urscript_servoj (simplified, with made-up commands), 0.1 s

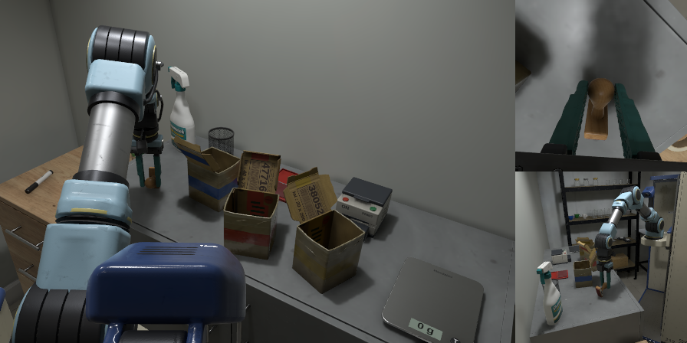R joints 14 51 10 77 -9 53 10, 795 -219 49, 0 0 -100, 21 98 0, 31. Torso joints 685. Camera -226 -242 696, 82 -22 -52, -24 -97 4
servoj([0.2383, 0.8882, 0.1688, 1.3493, -0.1630, 0.9210, 0.1795])
rq_move(155)
set_torso([0.685])

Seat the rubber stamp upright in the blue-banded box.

servoj([0.2353, 0.8993, 0.1685, 1.2903, -0.1626, 0.9655, 0.1746])
rq_move(158)
